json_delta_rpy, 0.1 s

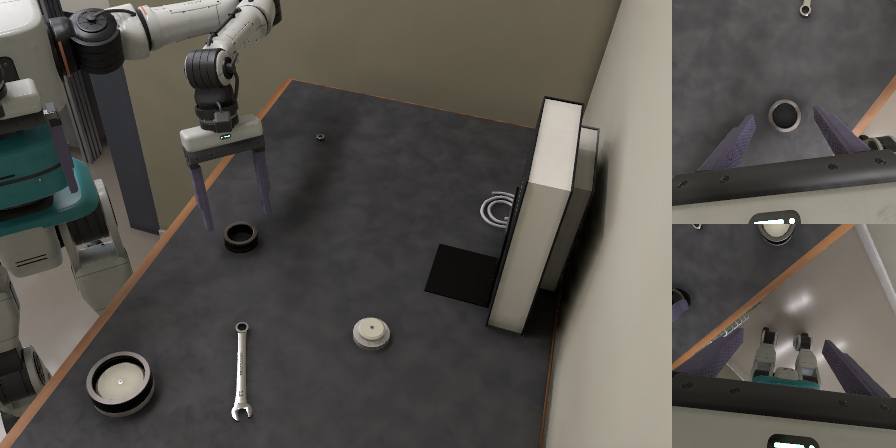R 368 62 219, 0 0 -100, 0 -100 0, 128. L 370 376 64, 31 -1 -95, -1 -100 0, 94. Camera 1204 148 842, -65 33 -68, 44 90 2

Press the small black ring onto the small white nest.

{"left": {"position": {"x": 0.6, "y": 0.6, "z": -7.1}}}
